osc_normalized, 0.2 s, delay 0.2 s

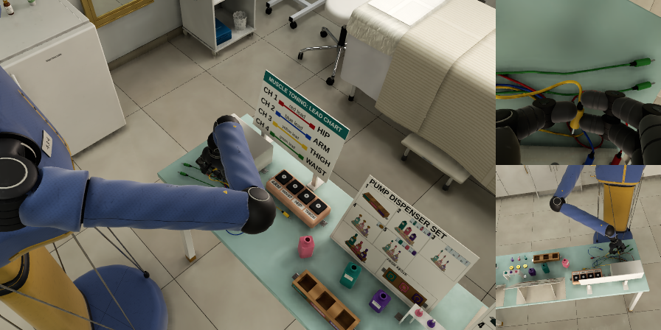R 633 104 879, -4 24 -97, -53 82 22, 2, tips 0 -13 158, 15 12 160, -15 12 160. Base. Camera 343 -920 2337, 24 55 -80, 92 -39 0

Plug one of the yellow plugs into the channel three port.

[0.135, 0.047, -0.030, 0.040, 0.023, -0.015, 1.00, 0.000, 0.000, 0.000, 0.000, 0.000, 0.000, 0.000, 0.000, 0.000, 0.000, 0.000, 0.000]
